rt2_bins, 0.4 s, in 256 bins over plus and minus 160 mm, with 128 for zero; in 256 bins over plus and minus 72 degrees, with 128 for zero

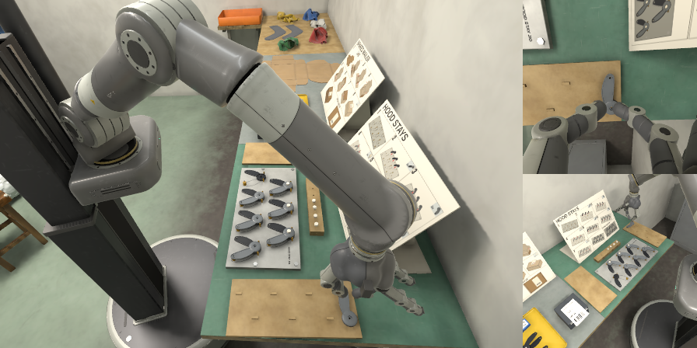R 531 -469 884, 1 0 -100, 92 -40 1, 8, tips 0 -17 175, 30 124 158, 0 15 178, -30 125 157. Base. Camera 307 -674 1485, 16 71 -68, 96 -27 -6

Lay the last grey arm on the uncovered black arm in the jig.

0 128 127 126 128 128 128 241 128 128 128 128 128 128 128 128 128 128 128 128 128 128 128
